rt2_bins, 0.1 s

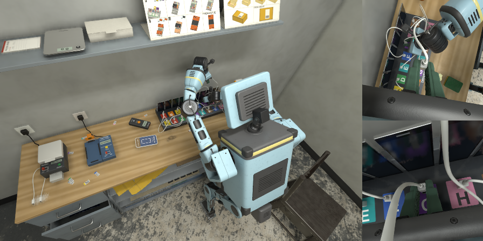R 711 -82 875, 62 1 -79, 0 -100 -1, 13. L 609 16 1205, 9 -46 -88, -100 -4 -8, 10. Base. Camera -227 657 2036, 54 -30 -78, -41 -91 6

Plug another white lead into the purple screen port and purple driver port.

0 127 127 126 128 129 128 254 128 128 128 128 128 128 254 128 128 128
